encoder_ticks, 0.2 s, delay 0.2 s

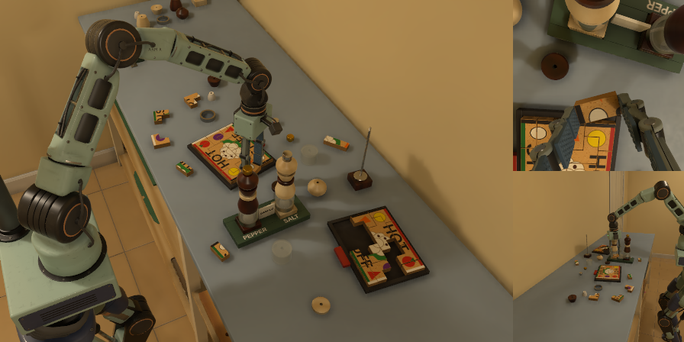R joints -39 41 -35 91 23 60 55, 534 124 108, -6 -6 -100, -84 -54 8, 50. Torso joints 387. Base. Camera 97 -806 1135, 30 63 -72, 90 -43 0
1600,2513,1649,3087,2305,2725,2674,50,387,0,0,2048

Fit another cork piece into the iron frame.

1747,2625,1707,2820,2294,2845,2519,46,387,0,0,2048
